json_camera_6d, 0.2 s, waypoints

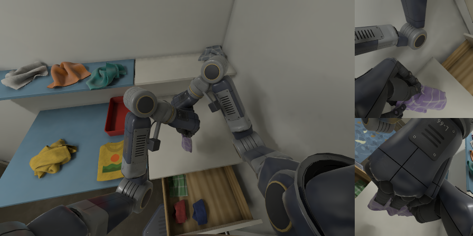R 26 4 554, 13 52 84, -98 21 2, 0, tips 16 42 122, 23 53 125, 8 52 125, -12 47 122, -28 49 109. L 41 59 501, 9 46 88, -99 8 6, 0, tips 14 -41 125, 22 -49 125, 4 -49 126, -13 -47 122, -27 -48 109. Base. Head -10 52. Camera 1519, 0 -61 -79
{"right": {"position": [0.026, 0.004, 0.554], "rotation": [0.166, 0.826, -0.538, -0.978, 0.209, 0.019], "gripper": 0.000, "thumb": [0.016, 0.042, 0.122], "index": [0.023, 0.053, 0.125], "middle": [0.008, 0.052, 0.125], "ring": [-0.012, 0.047, 0.122], "little": [-0.028, 0.049, 0.109]}, "left": {"position": [0.041, 0.059, 0.501], "rotation": [0.046, 0.883, -0.467, -0.995, 0.083, 0.059], "gripper": 0.000, "thumb": [0.014, -0.041, 0.125], "index": [0.022, -0.049, 0.125], "middle": [0.004, -0.049, 0.126], "ring": [-0.013, -0.047, 0.122], "little": [-0.027, -0.048, 0.109]}, "base": [0.000, 0.000, 0.000], "head": [-0.174, 0.906]}

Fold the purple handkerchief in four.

{"right": {"position": [0.028, 0.006, 0.550], "rotation": [0.163, 0.831, -0.532, -0.978, 0.207, 0.024], "gripper": 0.000, "thumb": [0.020, 0.075, 0.103], "index": [0.019, 0.030, 0.114], "middle": [0.005, 0.040, 0.119], "ring": [-0.012, 0.047, 0.122], "little": [-0.028, 0.049, 0.109]}, "left": {"position": [0.043, 0.061, 0.497], "rotation": [0.047, 0.886, -0.461, -0.995, 0.082, 0.057], "gripper": 0.000, "thumb": [0.021, -0.084, 0.099], "index": [0.018, -0.025, 0.112], "middle": [0.005, -0.036, 0.119], "ring": [-0.013, -0.048, 0.122], "little": [-0.028, -0.049, 0.109]}, "base": [0.000, 0.000, 0.000], "head": [-0.174, 0.906]}
